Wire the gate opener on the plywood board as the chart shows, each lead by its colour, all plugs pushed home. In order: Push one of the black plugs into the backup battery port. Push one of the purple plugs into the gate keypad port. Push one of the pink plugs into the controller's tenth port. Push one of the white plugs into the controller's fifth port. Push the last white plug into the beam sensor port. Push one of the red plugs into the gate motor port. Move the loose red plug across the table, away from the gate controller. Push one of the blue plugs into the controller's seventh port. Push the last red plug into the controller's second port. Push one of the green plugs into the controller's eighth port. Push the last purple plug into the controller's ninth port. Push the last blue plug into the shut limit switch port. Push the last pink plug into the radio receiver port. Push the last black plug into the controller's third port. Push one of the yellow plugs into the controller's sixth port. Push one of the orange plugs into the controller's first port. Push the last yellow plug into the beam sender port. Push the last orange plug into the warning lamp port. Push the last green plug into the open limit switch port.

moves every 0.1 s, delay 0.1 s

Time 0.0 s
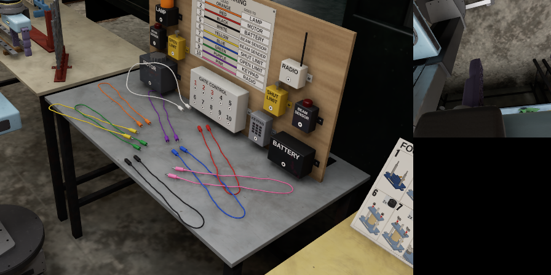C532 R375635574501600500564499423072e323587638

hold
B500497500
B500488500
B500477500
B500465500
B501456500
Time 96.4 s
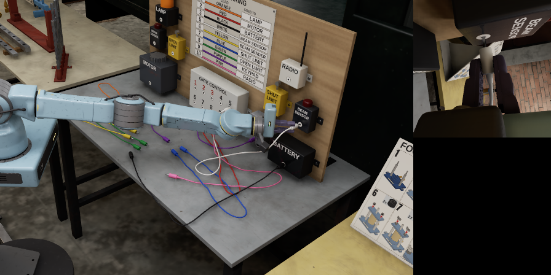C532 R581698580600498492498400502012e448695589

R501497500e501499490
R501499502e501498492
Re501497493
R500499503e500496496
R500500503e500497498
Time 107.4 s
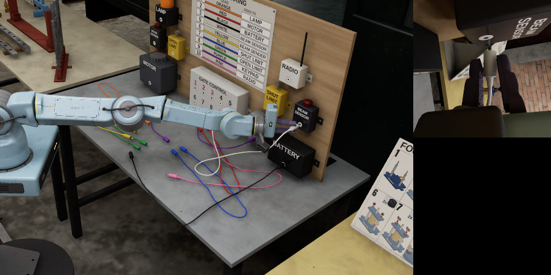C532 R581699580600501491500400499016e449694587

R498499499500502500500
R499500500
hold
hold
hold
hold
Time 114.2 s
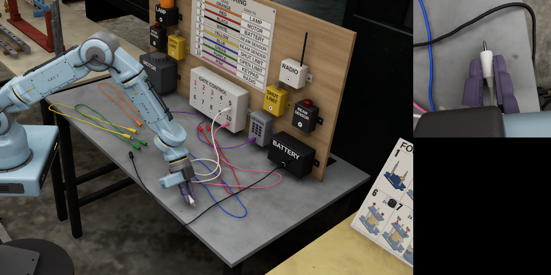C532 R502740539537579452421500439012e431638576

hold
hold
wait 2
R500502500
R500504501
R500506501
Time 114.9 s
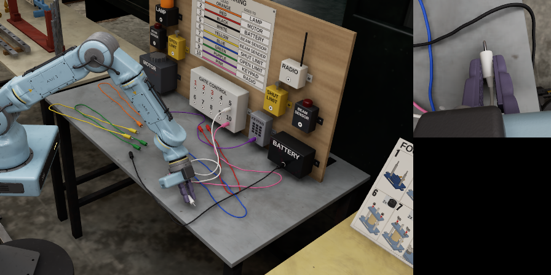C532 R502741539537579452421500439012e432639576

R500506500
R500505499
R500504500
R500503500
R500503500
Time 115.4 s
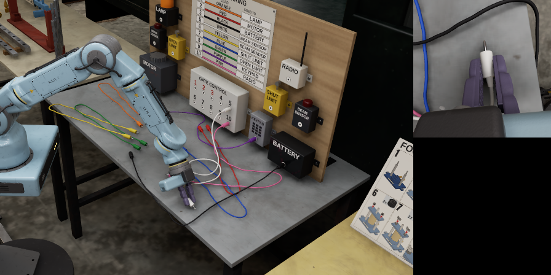C532 R502744539537579452421500439012e433640576

hold
R500502500
R500502500
R500503500
hold
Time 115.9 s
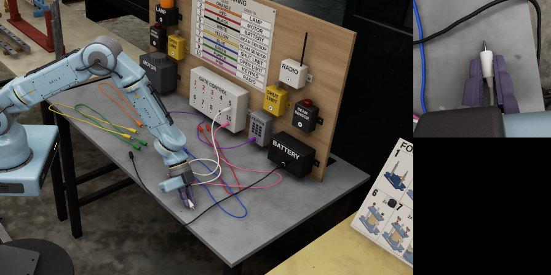C532 R502745539537579452421500439012e434641577

R500500500
hold
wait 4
R500500500500500500510
R500500500500500500505
hold
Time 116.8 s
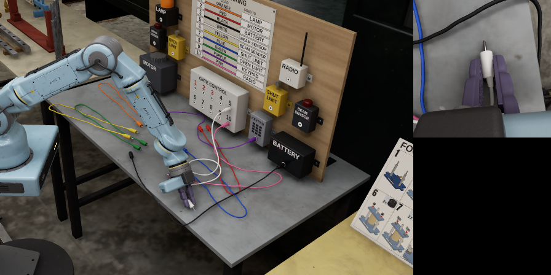C532 R502745539537579452421500439017e434641577

hold
hold
R500500502
R498500504
R497500505499499500500
R497500504
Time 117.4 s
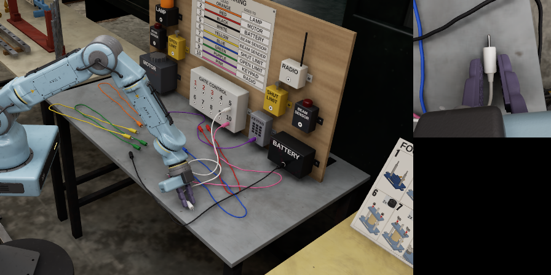C532 R501745540537579452421500438017e433641578

R497500504500500500500
R496500504
R497500504
hold
R499501500
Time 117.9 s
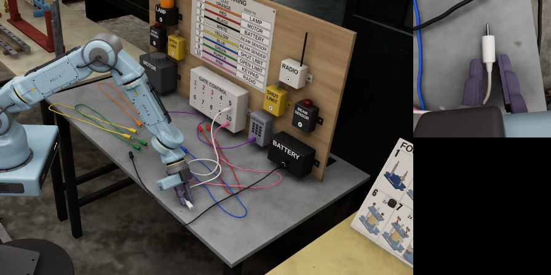C532 R500745542537579452421500438017e433640580

hold
R500501501
R500501500
R500502500
hold
R500500500
hold
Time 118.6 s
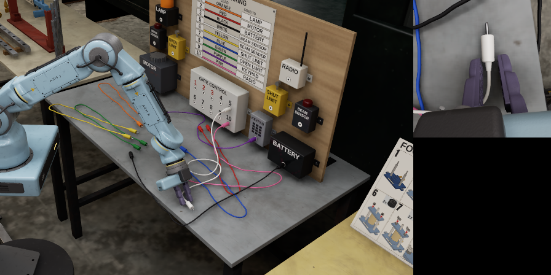C532 R500745542538579452421500438017e433640580

hold
hold
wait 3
R501500499501501500483
hold
hold
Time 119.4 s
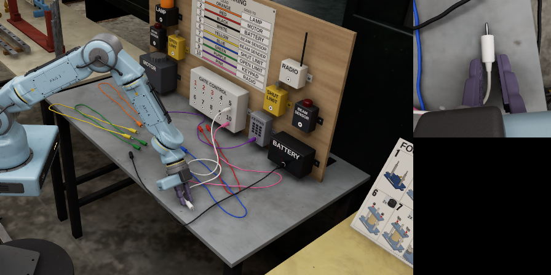C532 R500745542537580452421500439013e433640579

hold
hold
hold
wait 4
R500500500500500500510
R500500500500500500506
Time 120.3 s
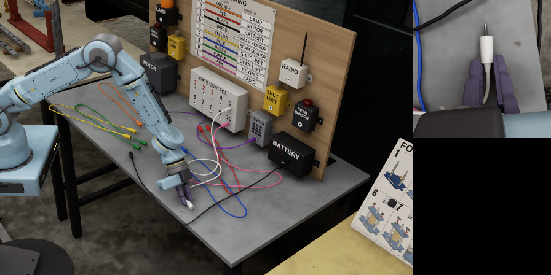C532 R500745542537580452421500439012e433640580

hold
hold
hold
hold
R501500500
hold
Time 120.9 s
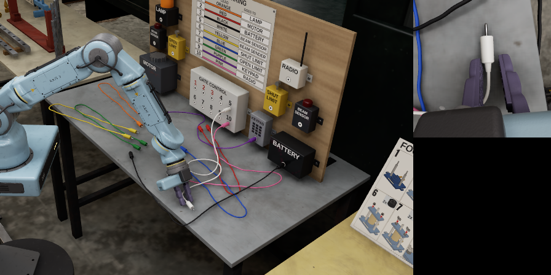C532 R500745542537580452421500439018e433640579

R501500500
R502500498
R502500497500500500482
hold
R499500500
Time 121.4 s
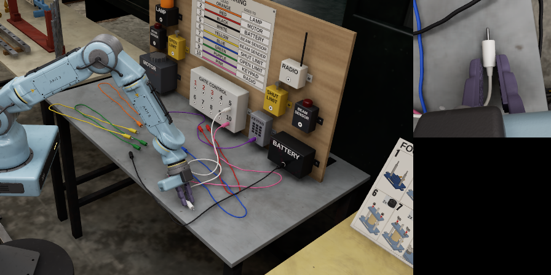C532 R501745541537580452421500439013e433641579

hold
hold
hold
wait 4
R501492500
R502482501499499501500
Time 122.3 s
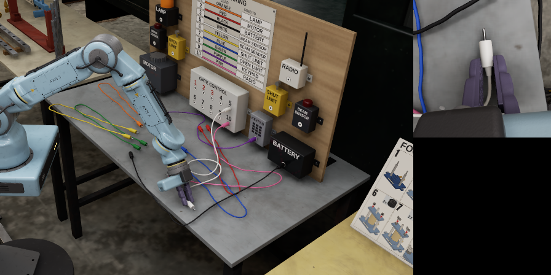C532 R501745541537580452421500439012e433640579

R506469505496497504500e489484490
R511461510494494507500e488484490
R517459513490491511500e493490498
R522463516487488514500
R526469517485486515500
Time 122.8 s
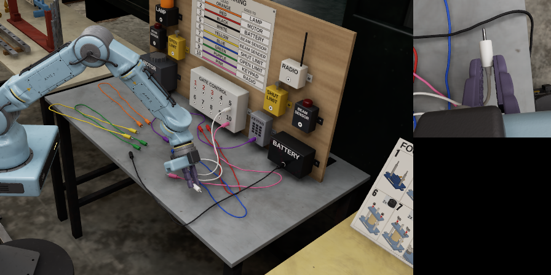C532 R507726546532578446429482432012e429634577

R529472516483484514500
R531475513481482513500
R531479510481480511500
R531481508481479509500
R531483507481479508500
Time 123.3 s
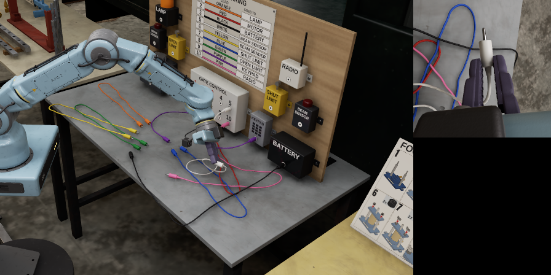C532 R523712553534566433463444426012e434642586

R532483507480479506500
R533484507479479504500
R533484507479478502500
R533484508480478501500
R533484511480478499500
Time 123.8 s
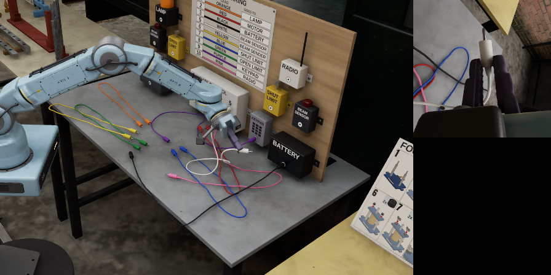C532 R541703556556544429496416445012e438649592

R533485513481478498500
R533486516481477496500e505512504
R532487518482476494500
R531489523483476494500
R531491529485477493500
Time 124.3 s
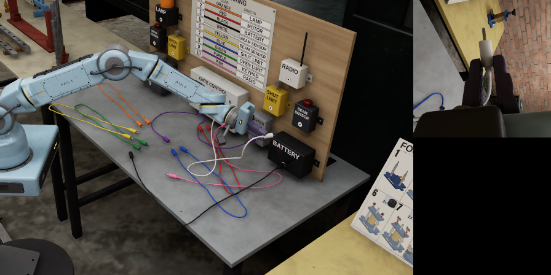C532 R558694564584517448507402480012e441656595

R531494531489478493500
R529497529493482495500
R523498522496488497500
R515499514498493498500
R508500507
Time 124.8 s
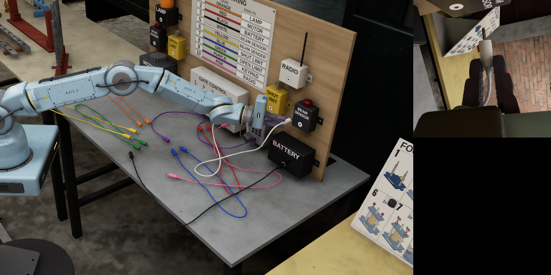C532 R573691578597502474501400498012e445670593

hold
R501501501500499500500
hold
hold
hold
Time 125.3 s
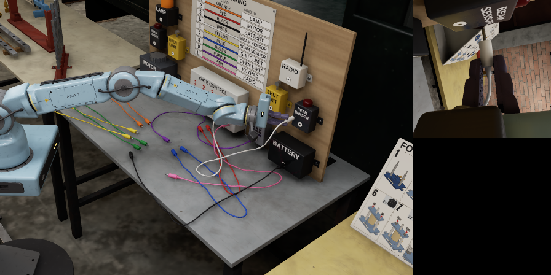C532 R574691579597501476501400499012e446671592

R500501499
R502503499
R503505499
R503505499
R503504498500499500500
R503505498
